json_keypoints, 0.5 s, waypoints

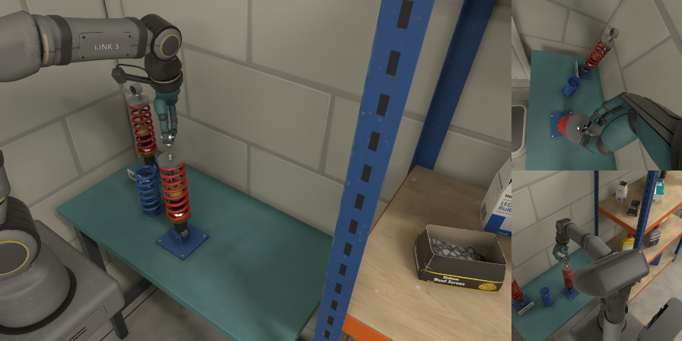R 415 -6 330, -32 -25 -92, 71 58 -40, 22, tips 13 20 104, 18 55 105, 3 55 105. Base. Camera -43 -564 785, 64 46 -62, 59 -81 1
{"arm": {"points": [452.9, 23.3, 440.3, 400.0, -18.6, 338.8, 430.1, 6.0, 321.9], "thumb": [13.2, 20.4, 104.5], "index": [18.1, 55.4, 104.9], "middle": [2.9, 55.4, 105.1]}, "base": [0.0, 0.0, 0.000]}

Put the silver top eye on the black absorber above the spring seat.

{"arm": {"points": [452.6, 25.1, 440.2, 404.9, -12.1, 335.7, 424.3, 3.7, 324.8], "thumb": [14.9, 40.0, 98.3], "index": [17.1, 43.4, 100.9], "middle": [3.2, 47.6, 102.3]}}
